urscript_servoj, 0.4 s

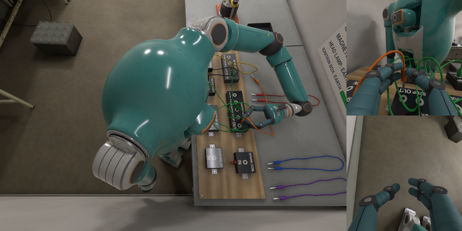R joints 21 -1 124 24 91 42 20, -128 -315 360, -67 8 -74, -38 82 43, 17, tips 0 -18 145, 12 16 146, -12 16 146. L joints 57 56 -59 83 153 -99 -21, 312 147 905, -76 -65 -4, -65 76 -4, 5, tips 0 10 145, 12 -10 146, -12 -13 147. Torso joints 452. Base. Camera 193 -199 1580, -22 29 -93, 86 50 -5
servoj([0.3722, -0.0097, 2.1669, 0.4123, 1.5863, 0.7264, 0.3483]) # right
rq_move(221) # right
set_thumb([0.000, -0.018, 0.145]) # right
set_index([0.012, 0.016, 0.146]) # right
set_middle([-0.012, 0.016, 0.146]) # right
servoj([0.9969, 0.9744, -1.0368, 1.4531, 2.6622, -1.7366, -0.3698]) # left
rq_move(245) # left
set_thumb([0.000, 0.010, 0.145]) # left
set_index([0.012, -0.010, 0.146]) # left
set_middle([-0.012, -0.013, 0.147]) # left
set_torso([0.452])
set_base([0.000, 0.000, 0.0000])

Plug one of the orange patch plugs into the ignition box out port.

servoj([0.3717, -0.0092, 2.1666, 0.4115, 1.5854, 0.7261, 0.3489]) # right
set_thumb([0.000, -0.017, 0.145]) # right
set_index([0.012, 0.016, 0.147]) # right
set_middle([-0.012, 0.016, 0.147]) # right
servoj([0.9901, 0.9318, -1.0484, 1.3835, 2.6362, -1.7698, -0.3990]) # left
rq_move(255) # left
set_thumb([0.000, -0.007, 0.137]) # left
set_index([0.012, 0.004, 0.140]) # left
set_middle([-0.012, 0.002, 0.141]) # left
set_base([0.000, 0.000, 0.0001])
